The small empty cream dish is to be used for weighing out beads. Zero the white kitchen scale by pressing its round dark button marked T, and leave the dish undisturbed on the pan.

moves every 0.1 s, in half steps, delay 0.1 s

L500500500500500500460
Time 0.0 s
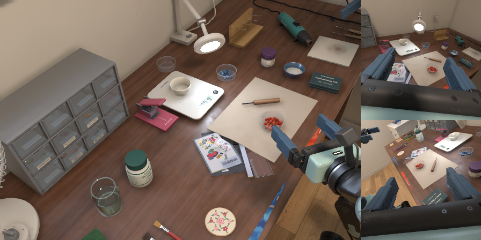C545 R621636479417527451455517587094e688596439 L549627367470515594596506529094e632583307

L494506513497498499460
L483514534492496498460
L473528566485494495460
L464538593481492493460
L461546611479488492481
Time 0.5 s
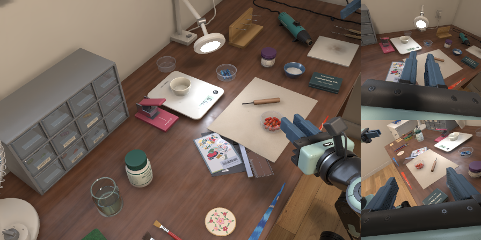C545 R621636479417527452455517587094e688596439 L545631377468522592595506531008e628583308

L461548619479486492500
L466548620479486492500
L470548619479486492500
L473548620479486492500
L476548621480484491500
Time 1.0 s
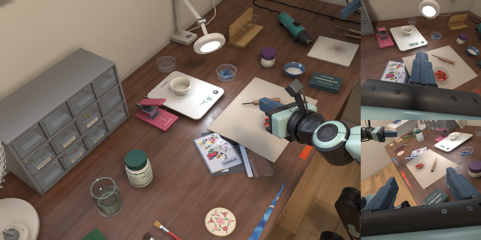C545 R621636479417527452455517587094e688596439 L537642403461539584592506540000e611586312

L477548622482484490500
L479550621482482490500
L478552620481482488500
L477556615480480487500
L475562612480478482500
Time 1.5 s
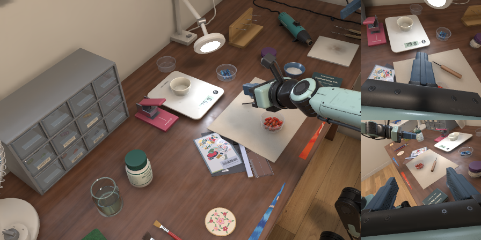C545 R621636479417527452455517587094e688596439 L532653430455554572586504551000e588597324

L473570608478478480500
L470574596478478480500
L472572581480482479500
L478562559482484483500
L484548538487488487500
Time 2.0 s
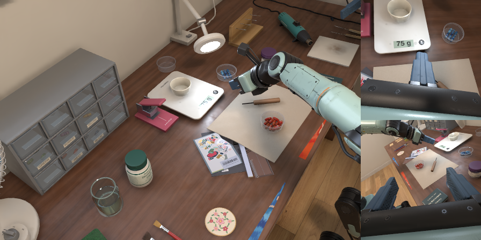C545 R621636479417527452455517587094e688596439 L526668450456571555578500563000e574615347

L489530521
L494514509496496498500
hold
L500500500500500500500
hold
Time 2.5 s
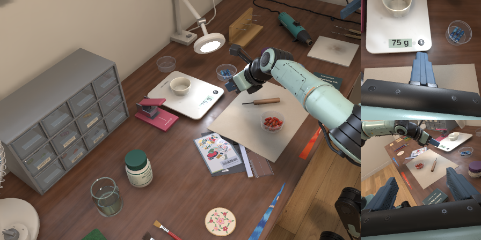C545 R621636479417527451455517587094e688596439 L524672453456574551576500565000e574619352

hold
L498502504
L484512519
L468522539
L453534553
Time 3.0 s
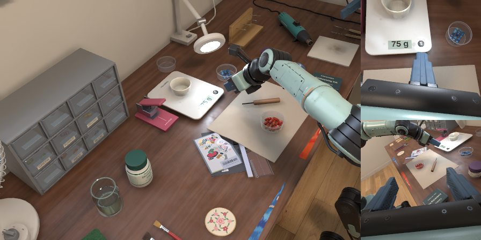C545 R621636479417527452455517587094e688596439 L522674455456574551576500565000e573622355

L452538556
L460538549
L469534538
L481528523
L489524512
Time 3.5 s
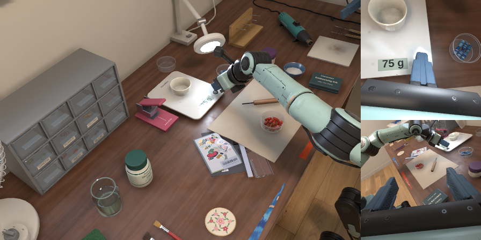C545 R621636479417527452455517587094e688596439 L513682465456574551576500565000e574637369

L496520505
L498516501
L500512500
L500508500
L501494497
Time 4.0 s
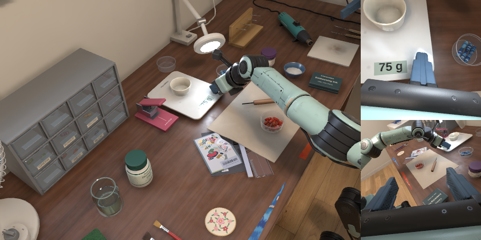C545 R621636479417527452455517587094e688596439 L513684466456573552576500565000e573639369

L504478495
L510462486
L518456480
L514468482
L508486490
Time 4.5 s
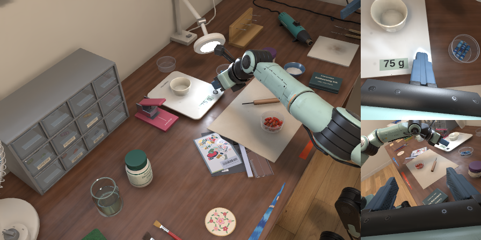C545 R621636479417527451455517587094e688596439 L515677463456574551576500565000e573633365

hold
hold
hold
L518480480500500500540
L536458459500500500540
L553432434500500500540
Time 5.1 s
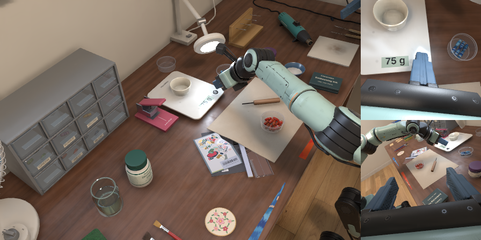C545 R621636479417527451455517587094e688596439 L517676461456574551576500565028e573628361

L563424423499500498540
L566418421499500498540
L566416424499500498514
L556424435
L542442450
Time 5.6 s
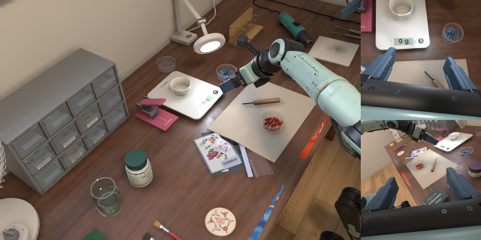C545 R621636479417527451455517587094e688596439 L531658445456574551576500565094e579608342

L525466473
hold
hold
hold
hold
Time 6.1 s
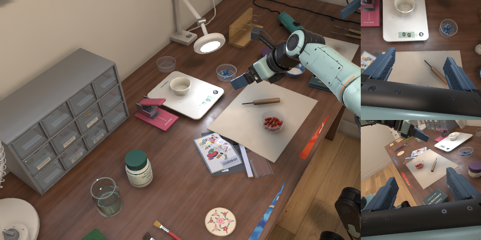C545 R621636479417527451455517587094e688596439 L535652440456574551576500565094e581604338

hold
hold
hold
hold
hold
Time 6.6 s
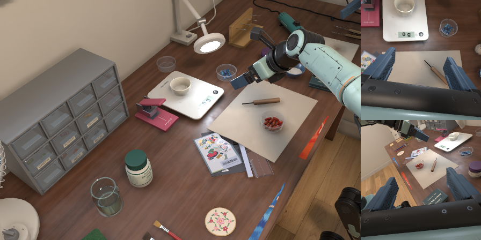C545 R621636479417527451455517587094e688596439 L535652440456574551576500565094e581604338

hold
